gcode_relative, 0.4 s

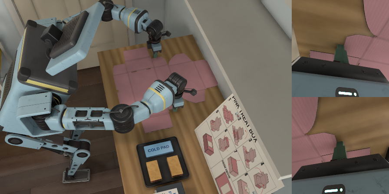R 672 -169 12, 0 -3 -100, 9 -100 3, 0. L 631 221 12, 1 1 -100, 10 -99 -1, 0. Base. Camera 447 -999 1271, 6 59 -80, 99 -13 -3

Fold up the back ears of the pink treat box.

T1 G91 G1 X0.6 Y2.1 Z22.1
T2 G91 G1 X-0.3 Y-2.9 Z21.7 A0.0 B0.0 C0.0 S0.4
